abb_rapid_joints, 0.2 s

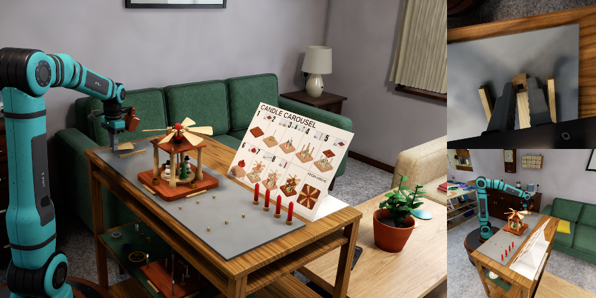R joints -39 1 113 1 68 36, 497 364 41, -4 0 -100, -5 100 0, 16. Base. Camera -205 -1133 675, 61 70 -36, 77 -64 4
MoveAbsJ [-39.3,0.5,113.0,1.5,67.9,36.1], vmax, fine, tool0;
g_MoveTo 15.5;
Set_base [0.0,0.0,0.0];

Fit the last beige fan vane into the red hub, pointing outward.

MoveAbsJ [-37.5,-1.8,110.8,0.9,72.3,29.1], vmax, fine, tool0;
g_MoveTo 0.0;
Set_base [0.1,0.1,0.0];
